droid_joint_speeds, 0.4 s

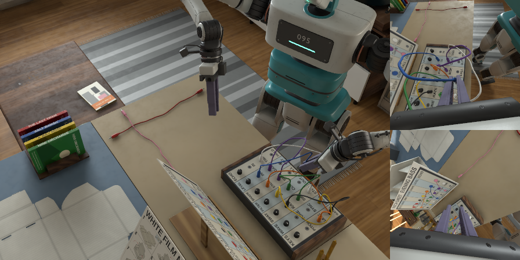R joints 125 42 -113 107 -70 62 -53, 495 -114 308, 27 30 -91, -87 -33 -37, 26. L joints 75 70 -82 114 108 -67 -56, 392 200 154, -3 -51 -86, -100 7 -1, 11. Torso joints 382. Base. Camera 1320 452 1325, -53 -41 -75, -62 79 0

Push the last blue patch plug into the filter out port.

[-0.16, -0.14, -0.20, -0.39, -0.01, 0.15, 0.30, 0.87, -0.13, -0.05, -0.19, -0.10, -0.12, 0.25, -0.13, 1.00, 0.001, 0.000, 0.000, 0.000]
